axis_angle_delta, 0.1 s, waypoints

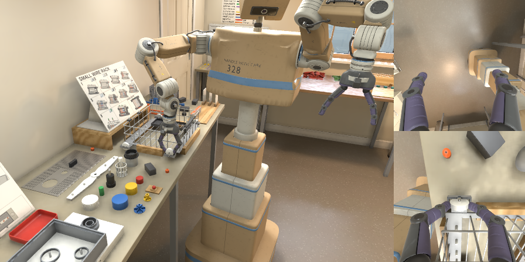R 334 -263 59, -1 0 -100, 15 -99 0, 32, tips 0 -25 146, 0 24 146. L 370 421 397, 0 0 -100, 0 -100 0, 126, tips 0 75 146, 0 -74 147. Base. Camera 1328 375 725, -81 -40 -43, -46 89 3

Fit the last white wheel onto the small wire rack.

right position: -0.1 0.0 -0.5; rotation: 0.01 -0.78 -0.63 0.1; gripper: 1.7; thumb: 0.0 1.0 -0.4; index: 0.0 -1.7 -0.5
left position: -0.1 0.0 0.0
base: 0.0 0.0 0.0
